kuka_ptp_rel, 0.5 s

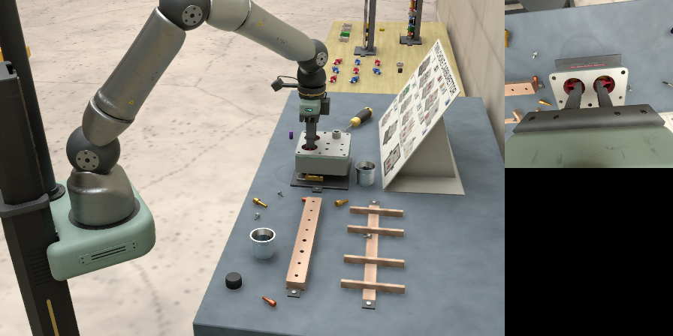R joints 27 32 29 96 -18 57 46, 572 -54 93, 0 0 -100, 62 79 0, 27. Torso joints 477. Base. Camera -150 -1234 746, 37 80 -47, 90 -44 -4

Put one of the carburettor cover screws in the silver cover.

PTP_REL {A1 0.05, A2 -0.67, A3 0.28, A4 -1.34, A5 0.57, A6 2.45, A7 -0.96}
